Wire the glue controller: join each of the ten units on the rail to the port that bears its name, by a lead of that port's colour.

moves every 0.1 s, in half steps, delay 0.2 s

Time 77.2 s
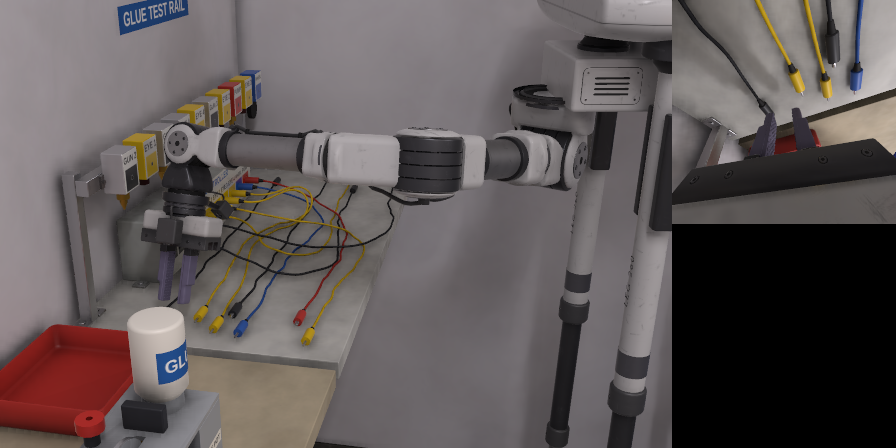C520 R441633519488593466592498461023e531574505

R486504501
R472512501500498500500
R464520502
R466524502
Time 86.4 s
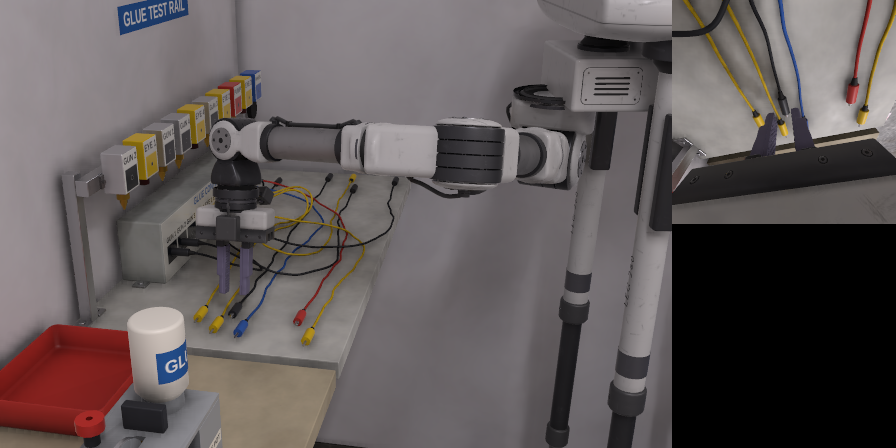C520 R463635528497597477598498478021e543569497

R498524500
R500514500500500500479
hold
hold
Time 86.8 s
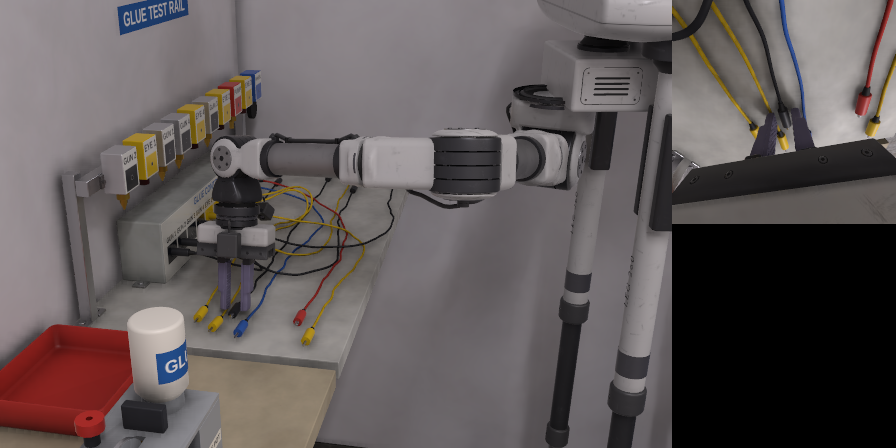C520 R463640528497597477598498478021e542572497

hold
hold
hold
hold
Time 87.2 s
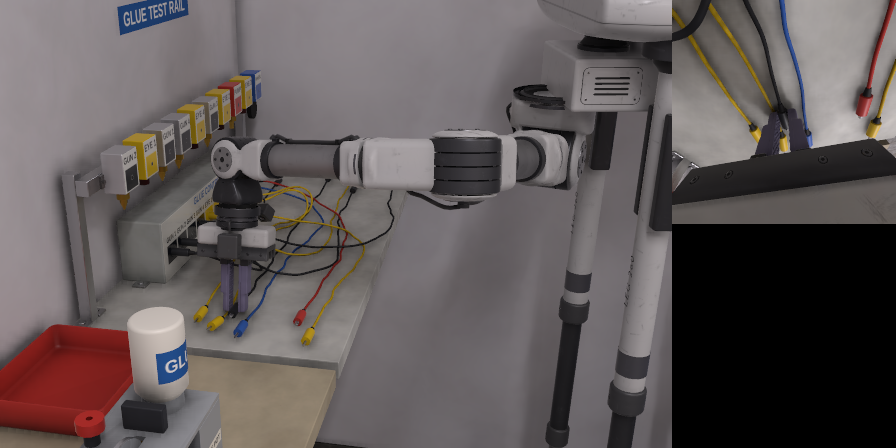C520 R463641528497597477598498478012e542572497

hold
hold
R502488500
R504472498500504500500
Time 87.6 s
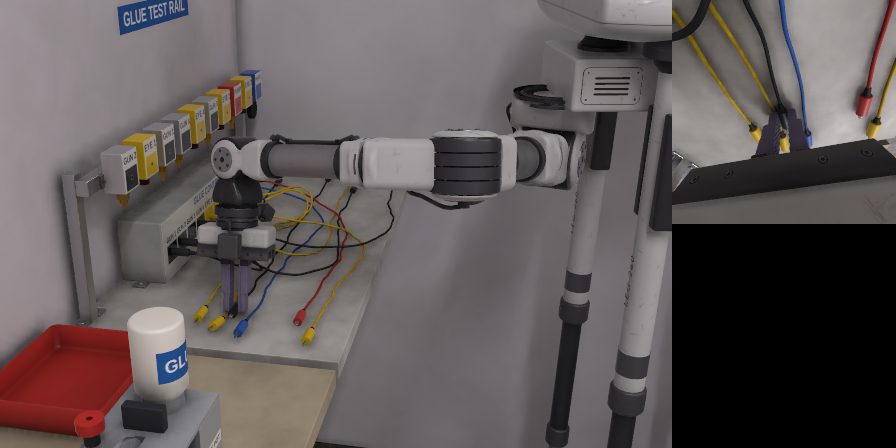C520 R463641528497597477598498478012e542572497

R510456499500516500500
R514448501500528500500e526470491
R513440513500540500500e526466493
R509436528500550502500e520468499
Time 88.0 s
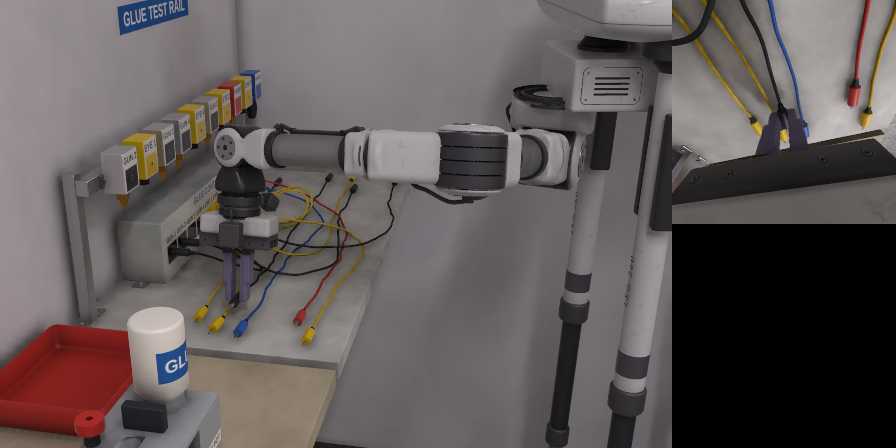C520 R465633528495597477595498469012e545568495

R504440546500556500500e510476503
R499448560500558500500e498482508
R494458572500558500500e483490513
R492472580500558502500e477498515
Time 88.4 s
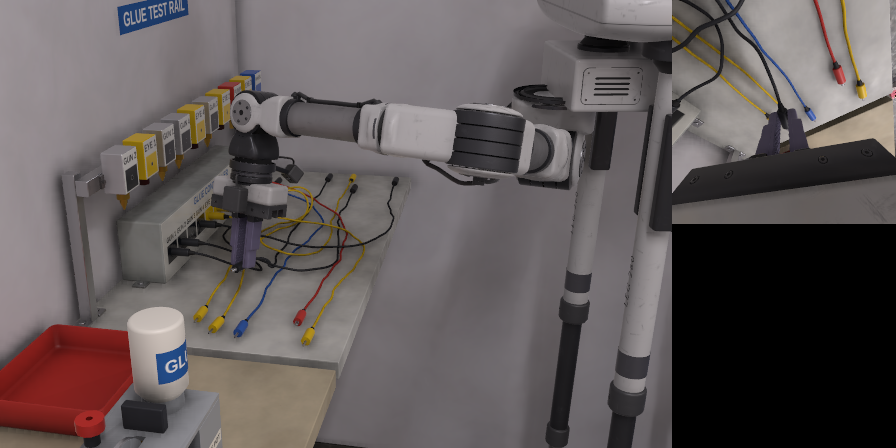C520 R465620538486597481574498433012e548563496

R489484586500558502500e469502518
R487496589500558500500e463508522
R485508593500556500500e457514526
R483520595500556500500e452522528
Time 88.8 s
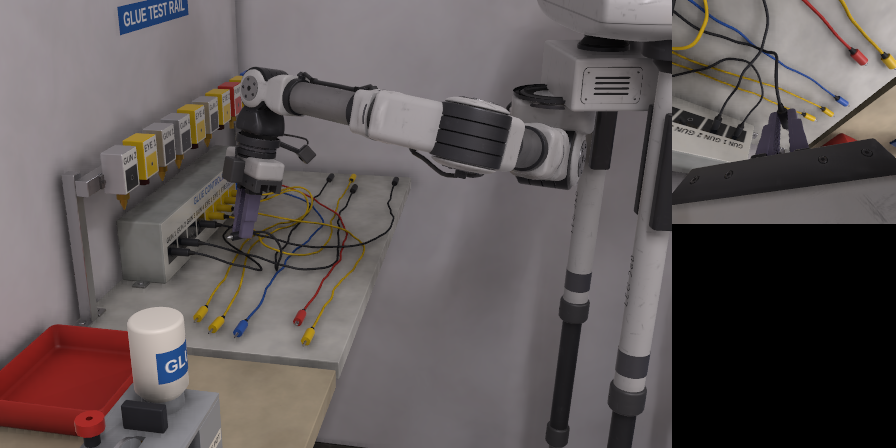C520 R463617552480597487546498411012e542563499

R479532593500558502500e450526529
R477540589500558502500e450532531
R470544579500552502500e452536532
R464546566500544500500e454536534
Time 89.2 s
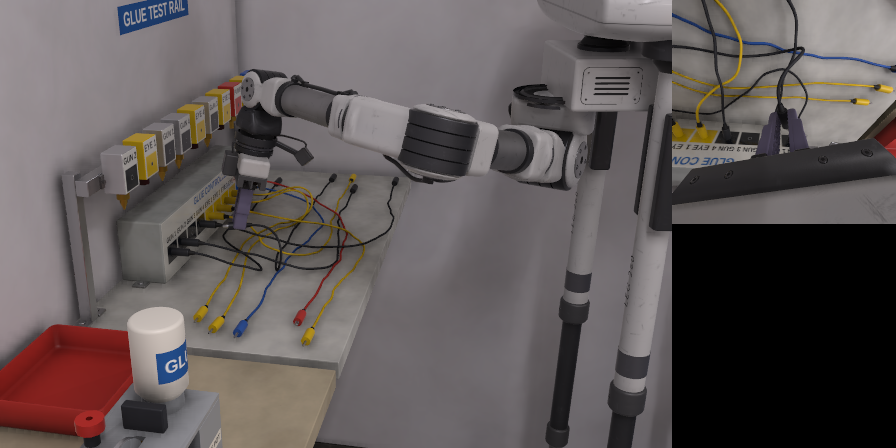C520 R458624573477597497503497400012e532568506

R461540550502536500500
R466530534502528502500
R475516519
R486504507
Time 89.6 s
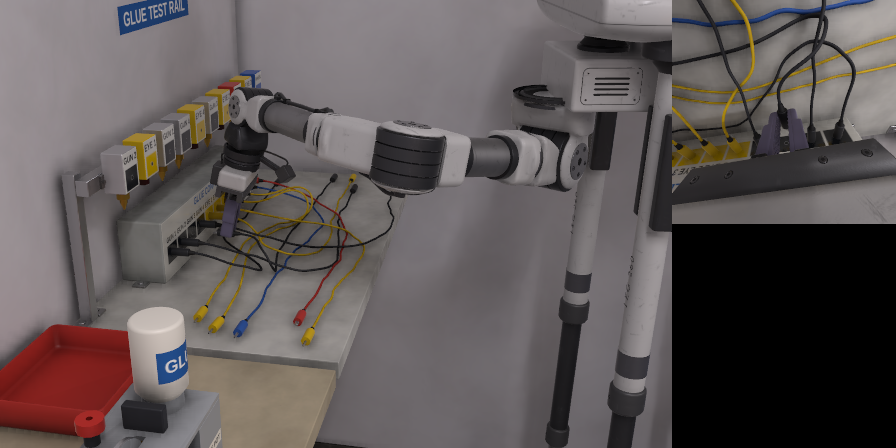C520 R452631582477597503481498402012e524575512

R492498502500500500500
hold
R500500500
hold
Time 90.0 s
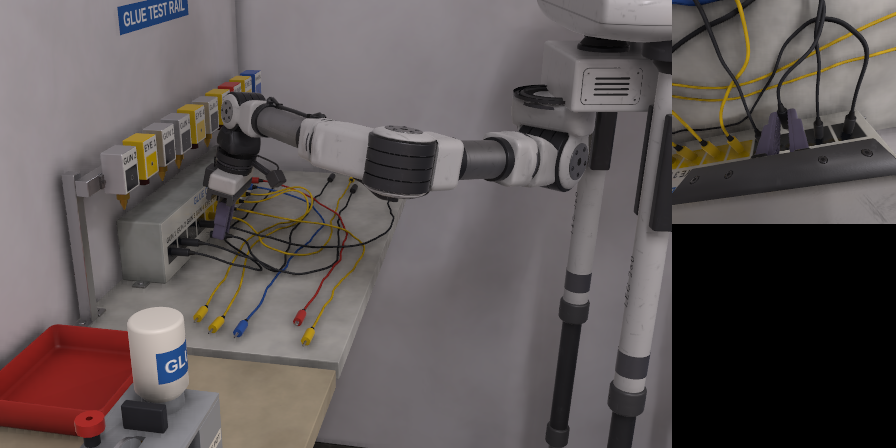C520 R450632583477597503478498402012e523575513

hold
hold
R486500503498500496500
R470500506498500494500
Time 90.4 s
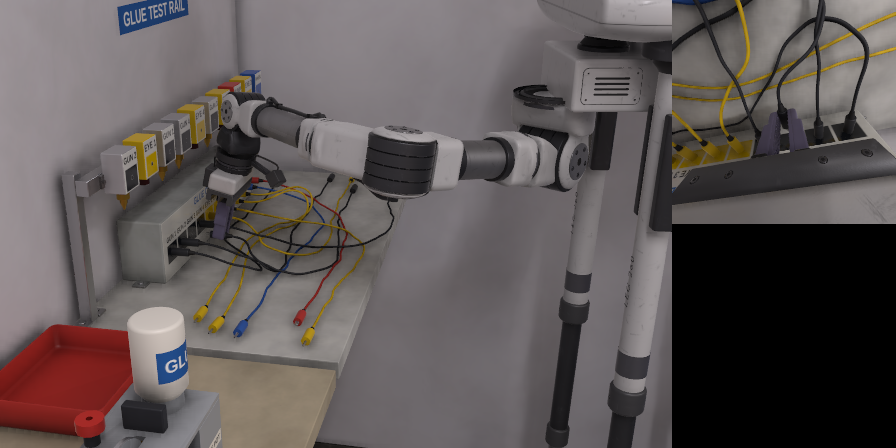C520 R450632583477597503479498402012e523576513

R466500508
R474500507
R476498507500500502500e489496515
R474500505500500504500e489496515
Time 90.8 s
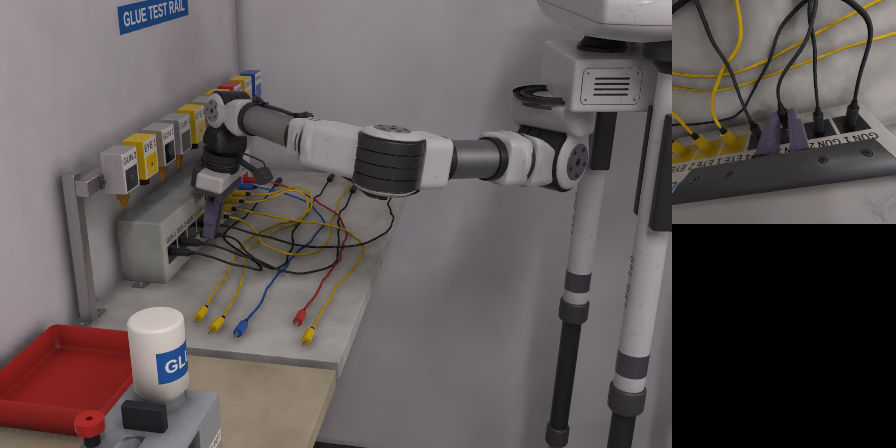C520 R444632584480598502479498402012e519576518

R474498507502500506500
R476498505502500508500
R478498505
hold
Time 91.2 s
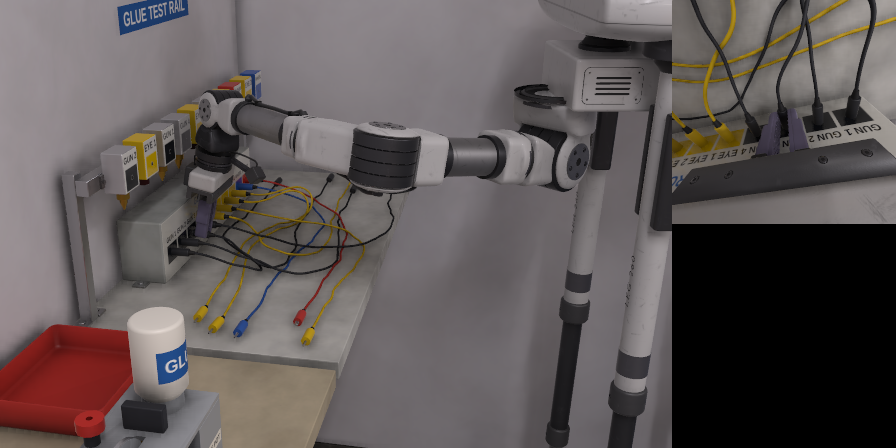C520 R441631585479598502478497402012e517576520

R494502502502500502500
R500502500500500500500
R502502500
hold
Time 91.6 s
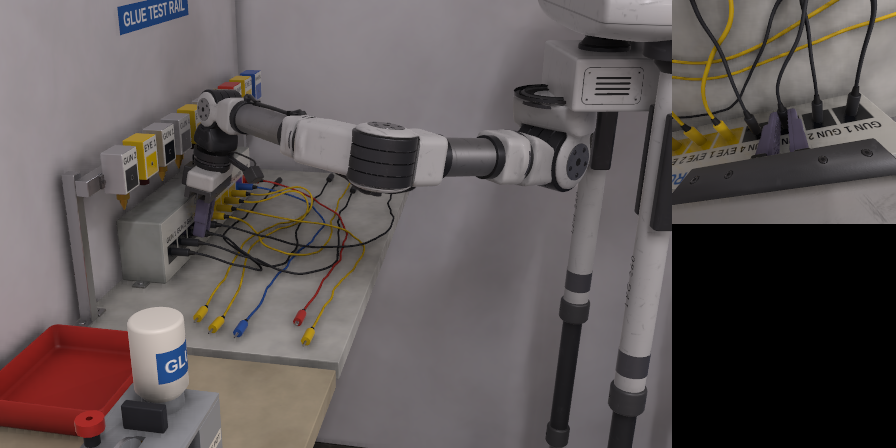C520 R441631585479598502478497402012e517576520

hold
R502502500502500498510
R502502500500500498509
hold
hold
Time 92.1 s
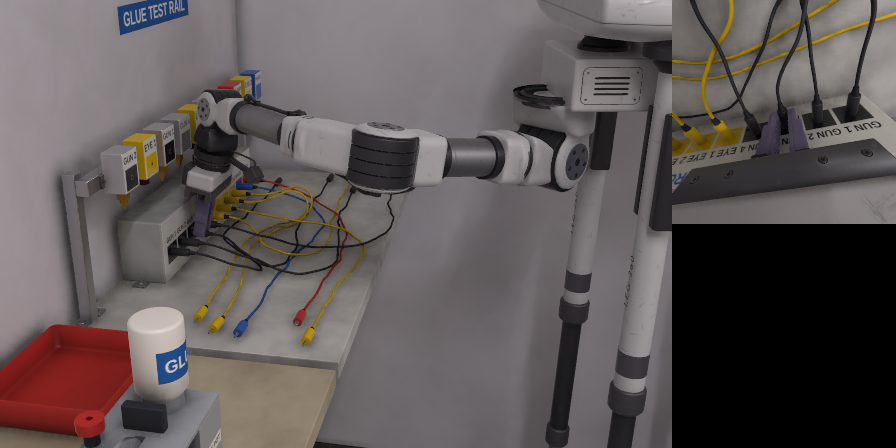C520 R441631585479598502478497402013e517576520

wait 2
R502498500
R512482497
R526466491500498500500
R543466480502486502500e530474468
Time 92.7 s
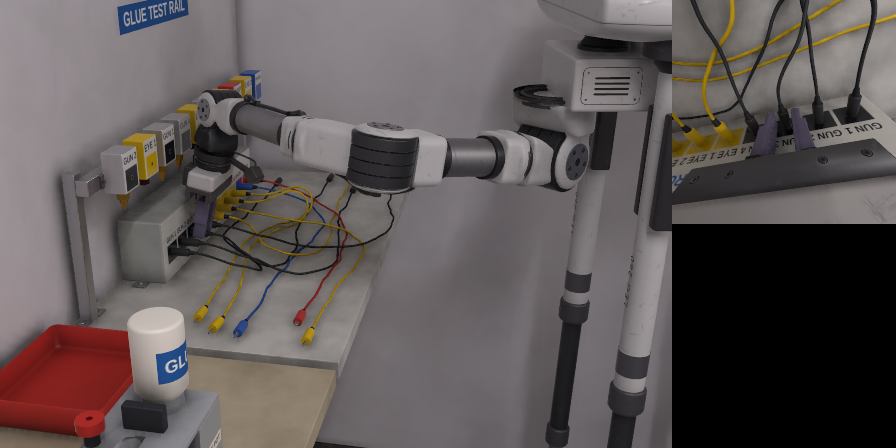C520 R442631585480598502478497402021e518576519

R558476467502472502500e542470456
R569486448500460504500
R574488432500452504500
R574492418500446504500
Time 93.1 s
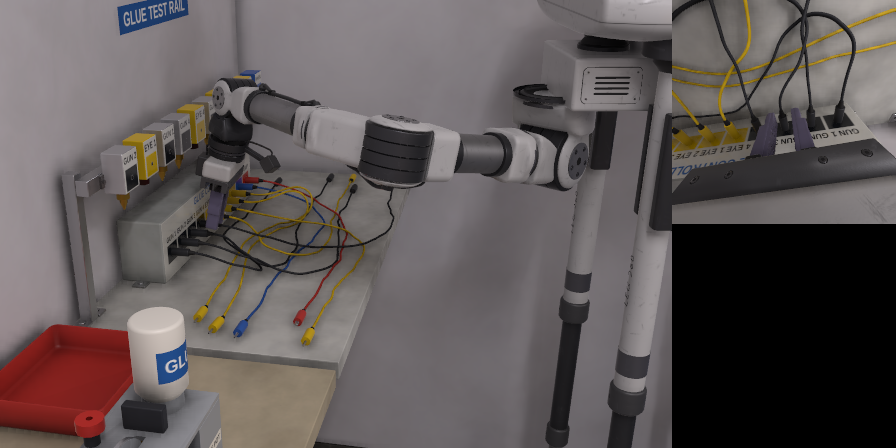C520 R451625580478598500491498400021e526570511

R571496408500442504500e579476440
R567500399498440504500e583476444
R566502395498442504500e585478450
R564506391498442504500e587484454
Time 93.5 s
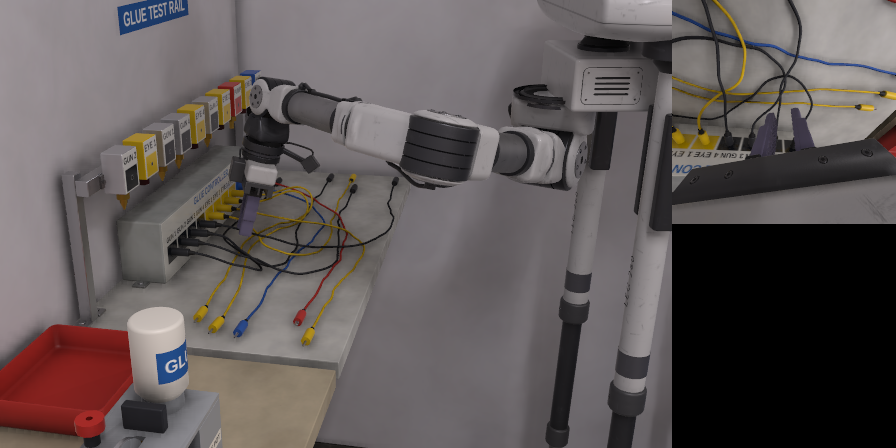C520 R466624563475596491529498404021e541566499

R562508387498442504500e588490459
R558512385496442504500e586492464
R554514385496442502500e580492472
R552518387496442502500e573494478
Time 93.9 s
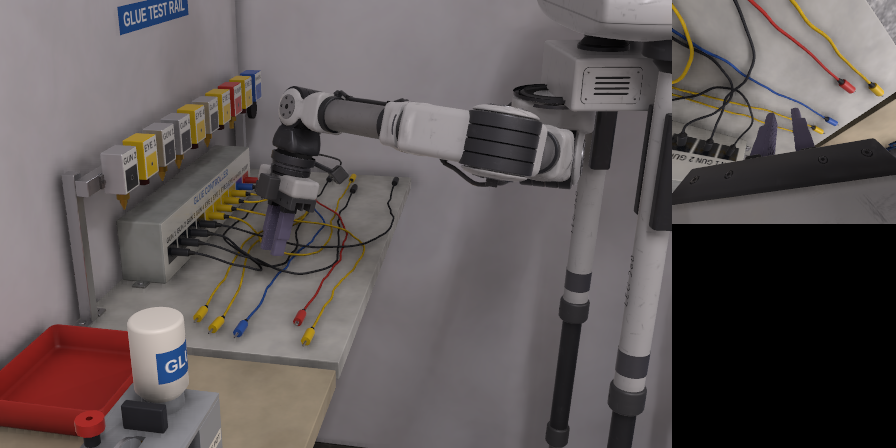C520 R479625541478595480564498423021e559564490

R548520390494444502500e565498481
R537522402494448502500e549500489
R526520417496454502500e530502494
R513518439496462502500
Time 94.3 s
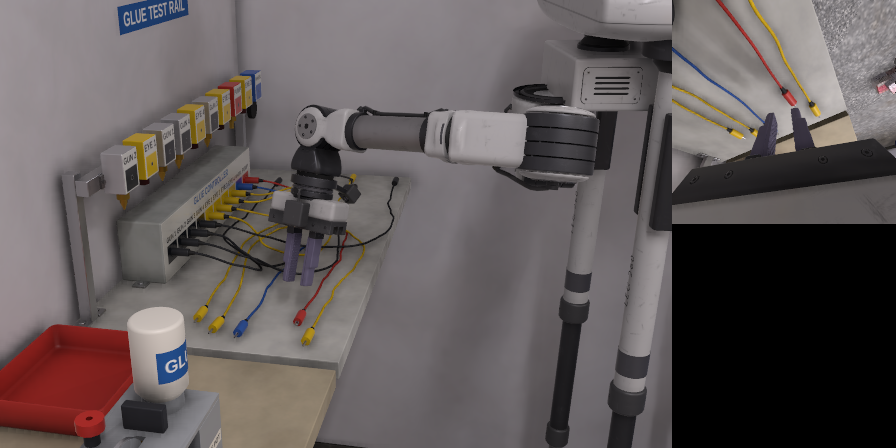C520 R489629519486594469589498454021e572563487

R504514458496472500500
R499510476498484500500
R497504486
hold
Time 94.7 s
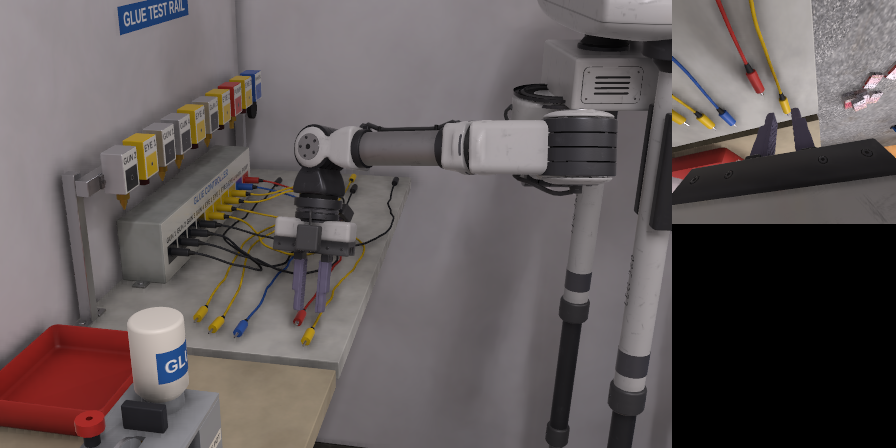C520 R492632507494593464597498478021e574564486

hold
R500500500
hold
hold
R500516500
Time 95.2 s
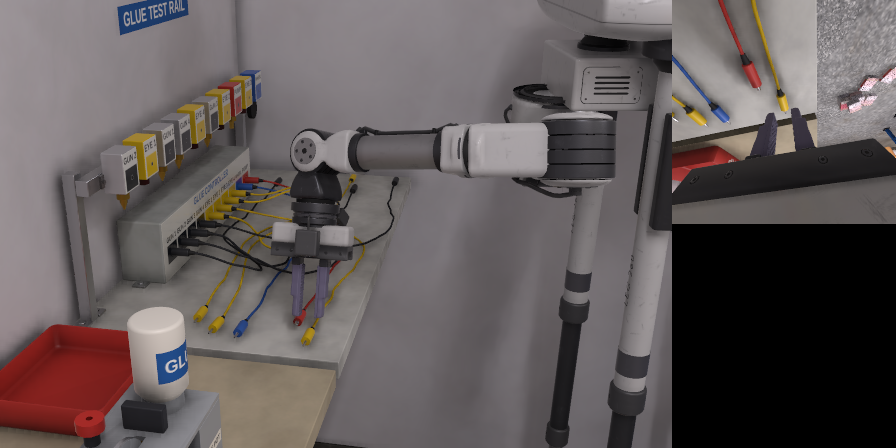C520 R492632506494593464598498478021e574564486

R500530502500502500500
R500540502
R500536502
R500524500e496506500
R500512500500500500479
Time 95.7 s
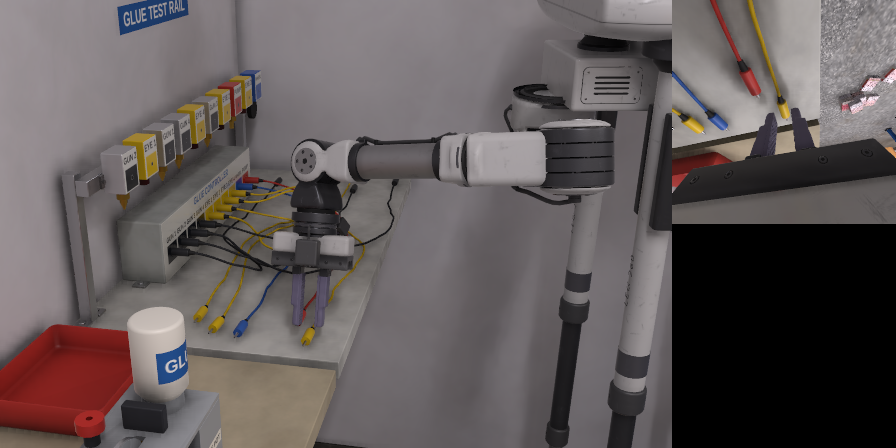C520 R492639507493593464597498477021e573568485

R500504500
hold
hold
hold
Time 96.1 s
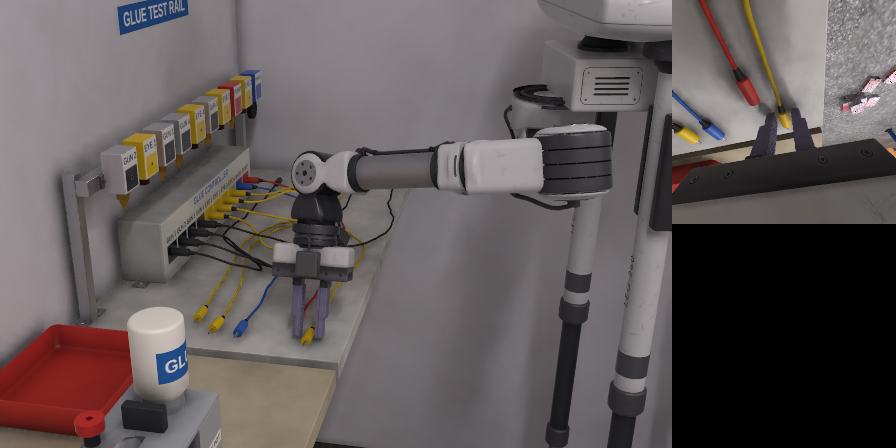C520 R492641507493593464597498477021e573568485

hold
R500498500
R502486500
R506472502500502500500
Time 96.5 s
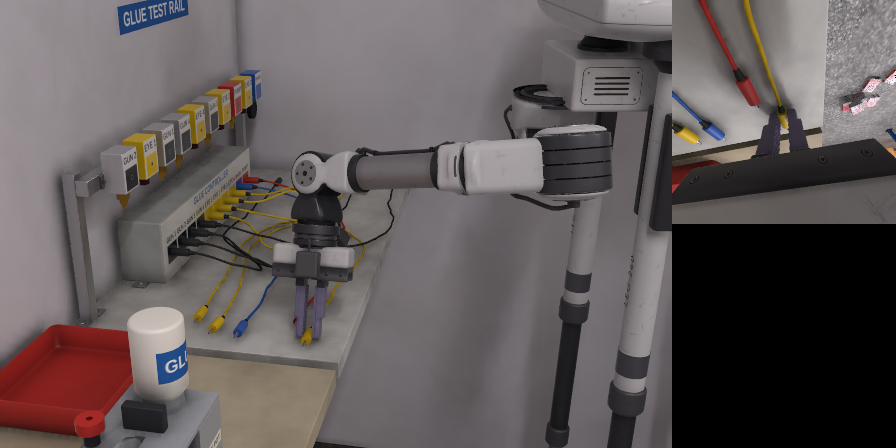C520 R492640507493593464597498477012e573568485

R511458511500516500500
R519450525500532500500
R517438557498544500500e524466507
R509432591500548500500e501470510
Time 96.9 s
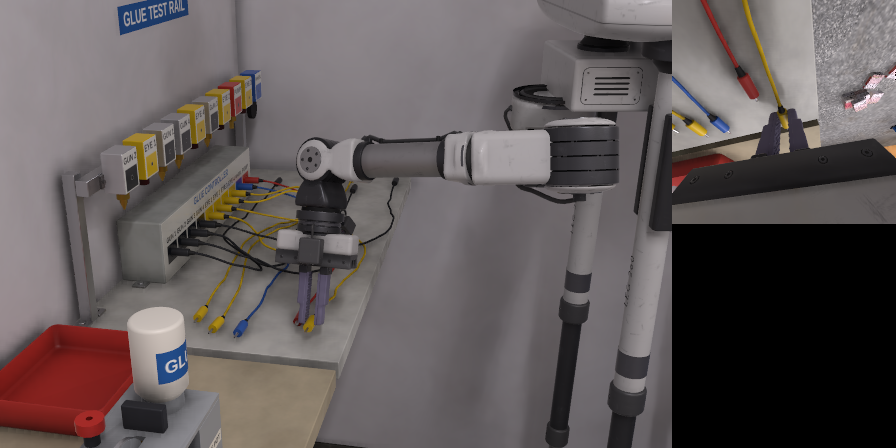C520 R494632510488593465593498464012e577565485

R500434614500548500500e470498506
R496440622500544500500e448508507
R491446624500540500500e431492518
R485450627500538500500e422472530
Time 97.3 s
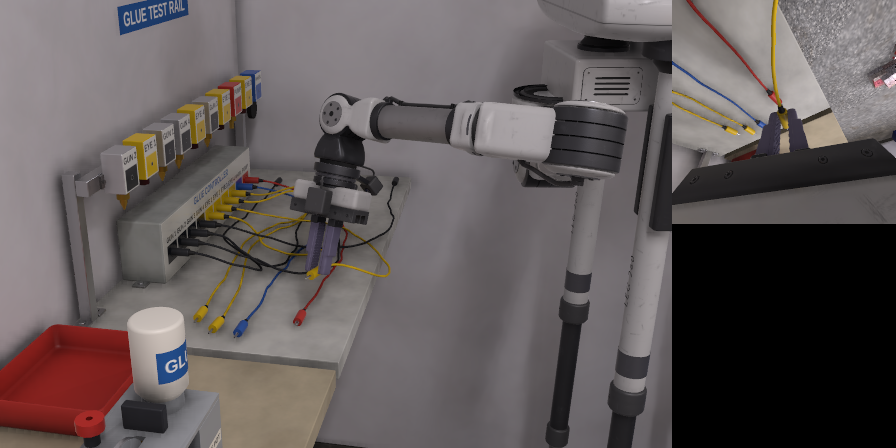C520 R494618533478593470577498436012e574562487

R483452629500536500500e416468540
R481454629500534500500e411470547
R479456629502534500500e399498549
R477458629502534498500e393508556
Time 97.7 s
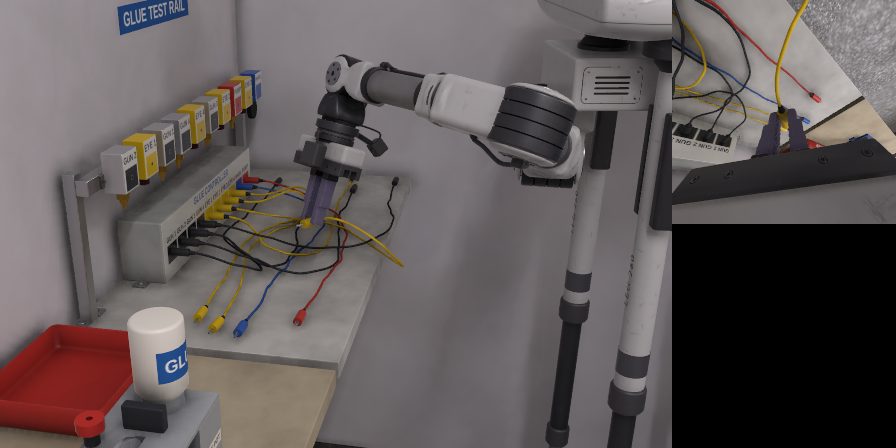C520 R490609558471593476559497419012e557556494

R475460629502534498500
R473462629500532500500
R471462631500532502500
R469462631500534502500e425476590
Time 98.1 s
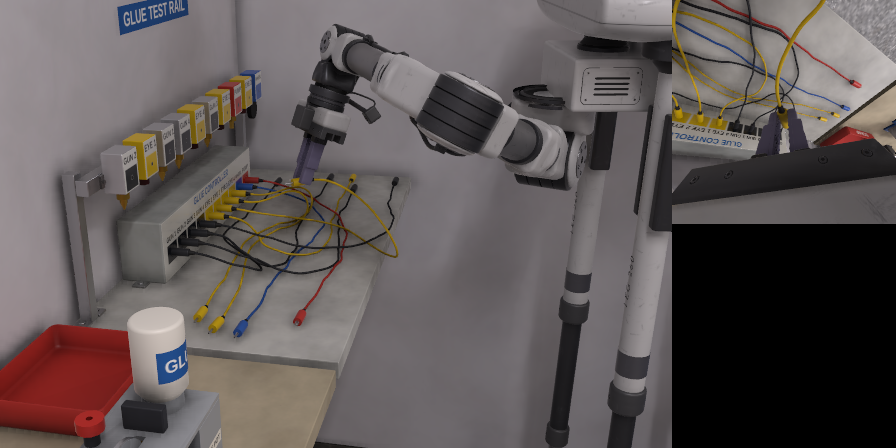C520 R485601584467593484539497408012e537555507

R467464630502534500500e433480593
R463466628502536500500e425510596
R457468628502536502500e427524598
R453472624500538502500e439518599
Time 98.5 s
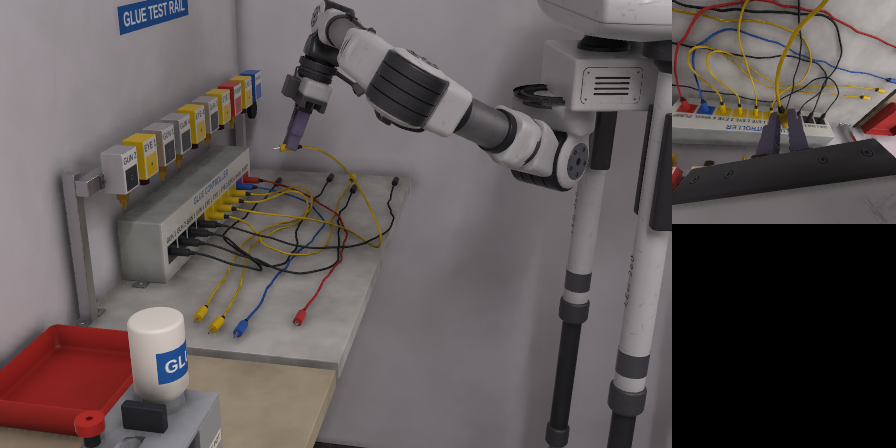C520 R478593611465593492515498401012e521553526

R450476614500538502500e457504592
R447480599502538502500e468506578
R446490571502534502500e477512555
R452496544502530502500e484514533
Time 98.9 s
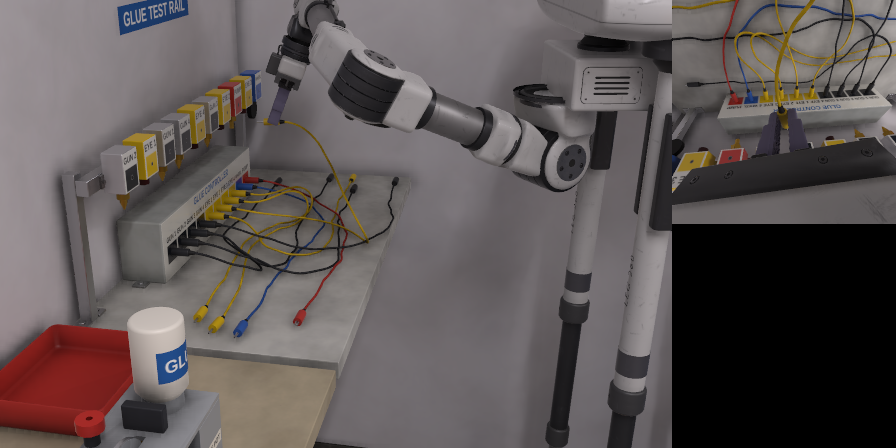C520 R467589633464593502489498401012e511555545

R465500520502518502500
R480500507
hold
hold
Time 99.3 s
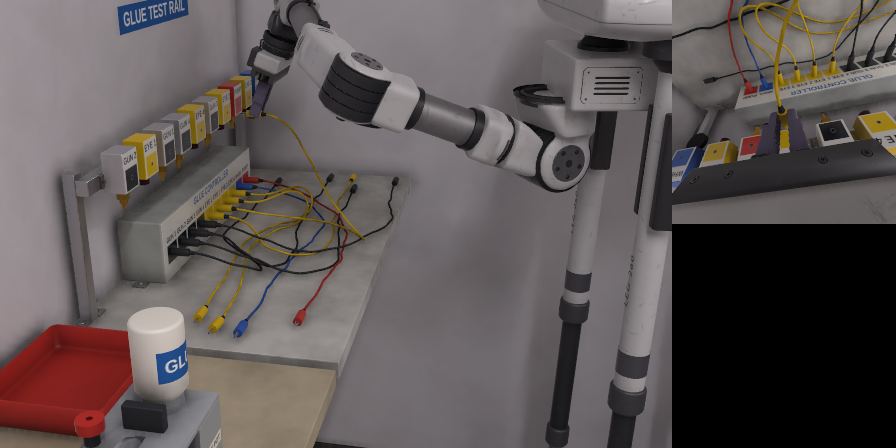C520 R461589637464593506479498402012e509557550

hold
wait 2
R488500503498500498500
R476500507
R470502508498500498500
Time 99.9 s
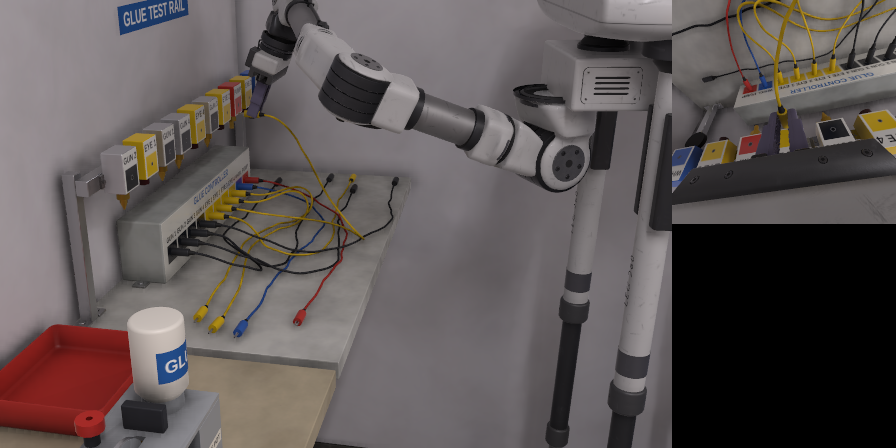C520 R460589637464593506479498402012e509557550

R474502507
R476500505
R474498507502500502500
R470500506502500506500
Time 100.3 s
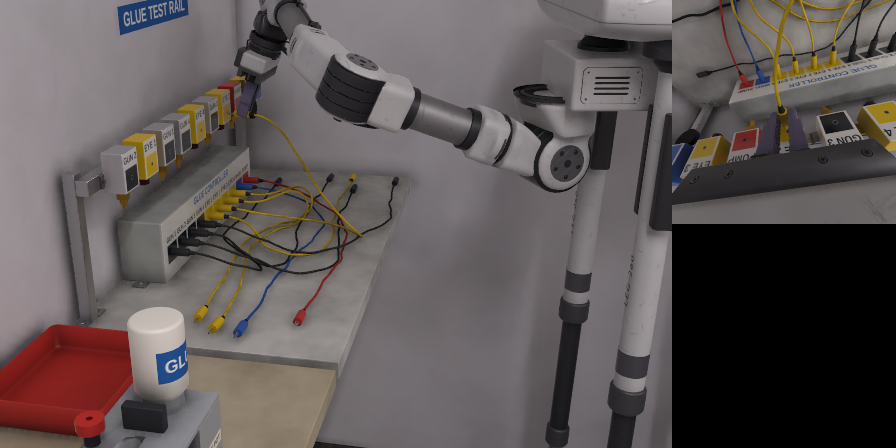C520 R455589638465594505479497402012e507558554

R470500506
R476500505502500506500
hold
R494502500502500502500e504492494
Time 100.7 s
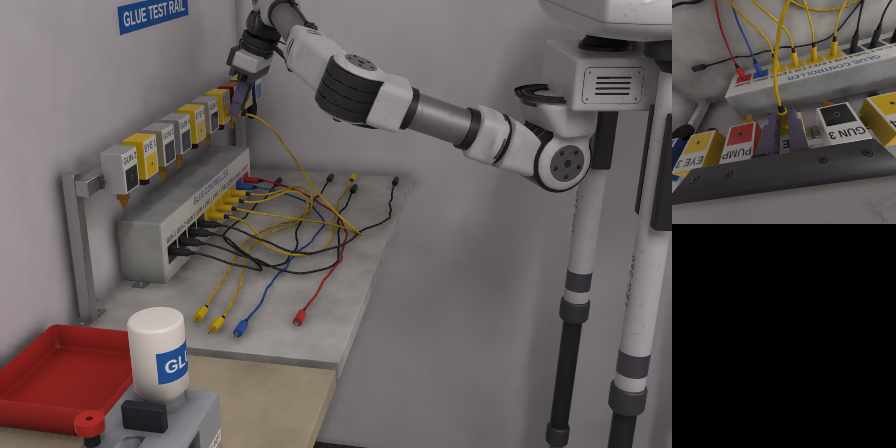C520 R452589639464593505479497402012e507559556

R500502498500500500500e502494498
R502502498e500498500
R502502498500500498500
hold
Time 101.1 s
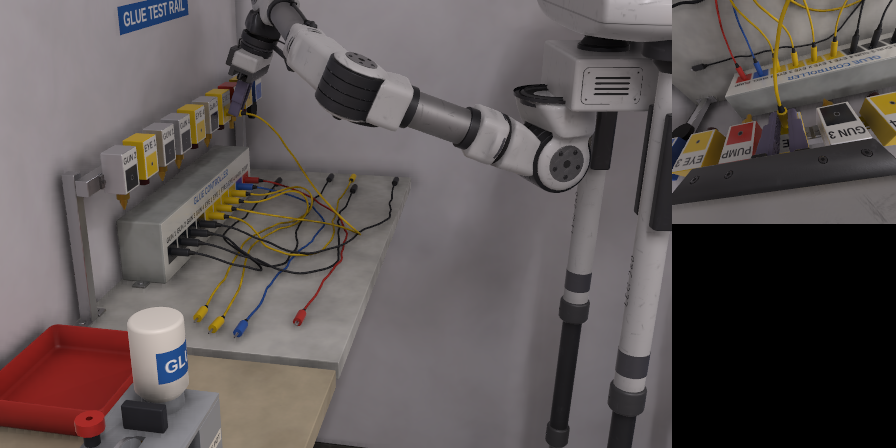C520 R452589639464593505479497402012e507558556

hold
R502502498498500500510
R502502498498500500509
hold
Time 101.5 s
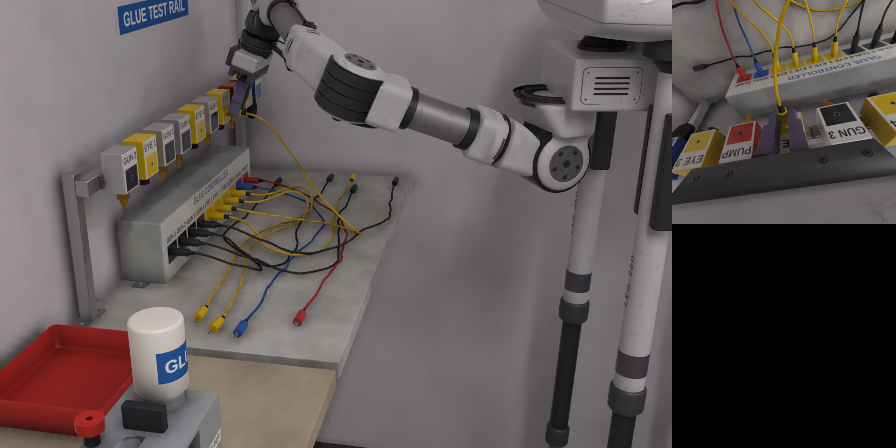C520 R452589639464593505478497402012e507559556

R502502498500498498500
hold
hold
R502496500
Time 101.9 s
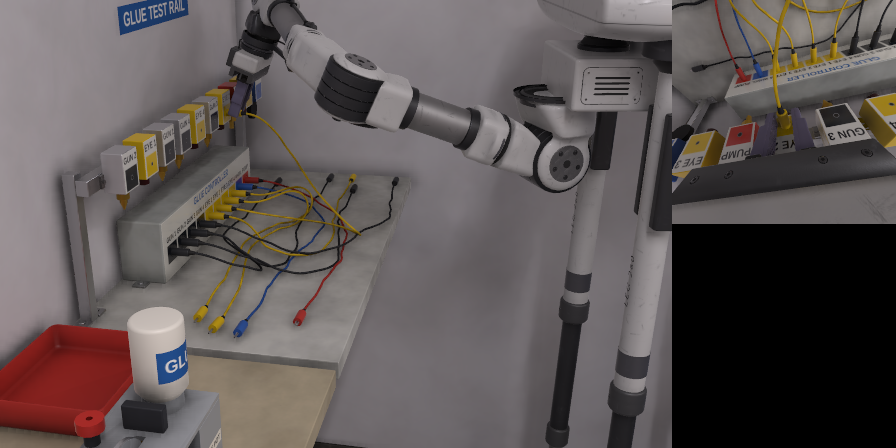C520 R452589639465593505479498402021e507559556

R512482499
R528468497500504500500
R550470503500514500500e511482483
R567484512500528500500e509490476
R587496527500542502500e505500476
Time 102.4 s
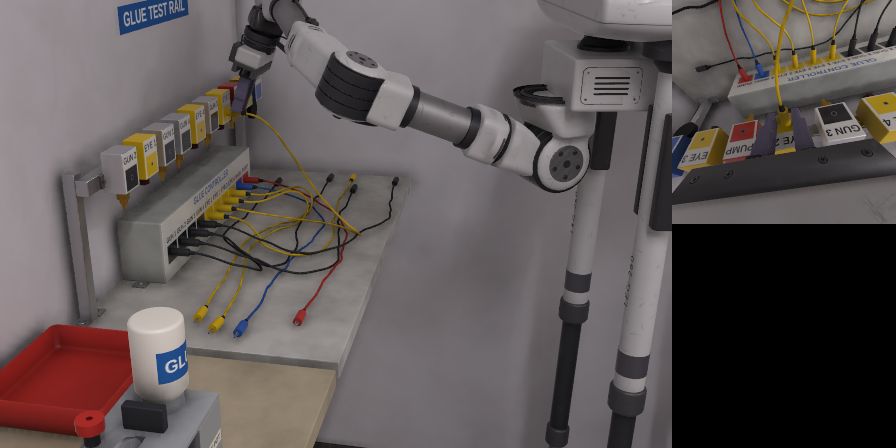C520 R457584639465594507476498403021e508556554

R602502537500552502500e499510484
R610510548500556500500e494516494
R611520554500556500500e490522503
R609534558500556500500e487526513
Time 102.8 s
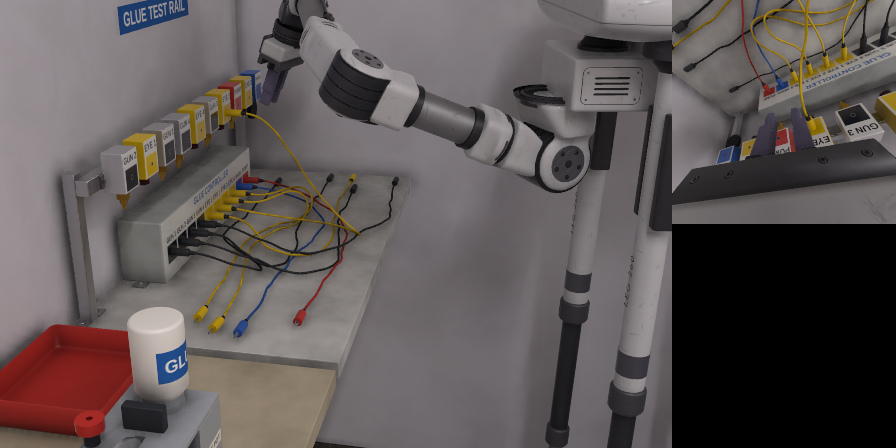C520 R474584644467593516450497414021e509557550

R607544560502556500500e485532521
R601556557502552500500
R597562557502550500500
R591570555500548500500
